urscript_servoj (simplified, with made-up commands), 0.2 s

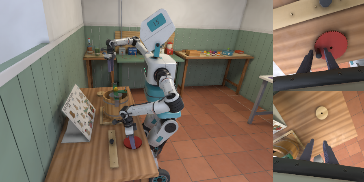R joints 134 52 -124 100 -64 89 70, 445 -295 307, 0 0 -100, -51 -86 0, 34. L joints 83 91 -112 118 83 -76 28, 255 431 33, -21 -1 -98, 0 -100 1, 40. Torso joints 320. Base. Camera 323 1286 823, -8 -90 -42, -100 7 4
right: servoj([2.3464, 0.9007, -2.1582, 1.7406, -1.1139, 1.5615, 1.2303])
right: rq_move(188)
left: servoj([1.4556, 1.5799, -1.9466, 2.0511, 1.4433, -1.3185, 0.4865])
left: rq_move(175)
set_torso([0.320])
set_base([0.000, 0.000, 0.0000])

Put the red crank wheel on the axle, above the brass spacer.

left: servoj([1.4569, 1.5810, -1.9449, 2.0521, 1.4444, -1.3213, 0.4861])
left: rq_move(255)
